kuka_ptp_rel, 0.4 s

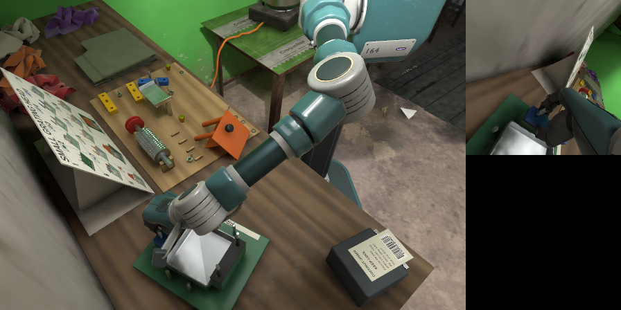R joints 96 6 118 64 28 56 -99, 487 -574 880, -7 0 -100, -57 -82 4, 23, tips 15 27 124, 23 65 125, 6 64 126, -10 43 56, -22 41 51. Torso joints 667. Base. Camera 838 -438 1556, -64 4 -77, 8 100 -2

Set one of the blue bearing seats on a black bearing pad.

PTP_REL {A1 -0.14, A2 0.07, A3 0.03, A4 -0.19, A5 0.02, A6 0.05, A7 0.08}
GRIP(24.6)
SET_thumb({thumb_x -1.2, thumb_y -19.6, thumb_z 5.2})
SET_index({index_x 0.5, index_y 10.5, index_z 2.1})
SET_middle({middle_x 0.5, middle_y 12.4, middle_z 4.7})
